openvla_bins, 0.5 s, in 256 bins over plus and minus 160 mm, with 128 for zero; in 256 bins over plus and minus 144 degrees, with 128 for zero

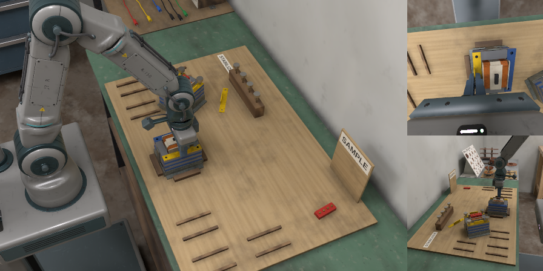R -58 44 1336, 1 65 76, -39 -70 61, 2. Base. Camera 1138, -1 -66 -76

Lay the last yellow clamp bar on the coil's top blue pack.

128 119 120 128 128 128 40 128 128 128
